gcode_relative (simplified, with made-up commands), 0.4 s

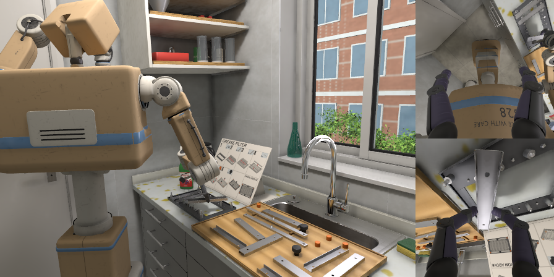R 310 -391 68, 4 -30 -95, 99 14 0, 23, tips 0 -20 145, 0 20 146. L 284 14 504, 0 0 -100, 0 -100 0, 126, tips 0 75 146, 0 -74 147. Base. Camera -894 -419 552, 99 1 -17, 0 -100 -4

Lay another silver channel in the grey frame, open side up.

T1 G91 G1 X59.1 Y29.2 Z-0.6 A0.1 B0.1 C15.7 S9.0
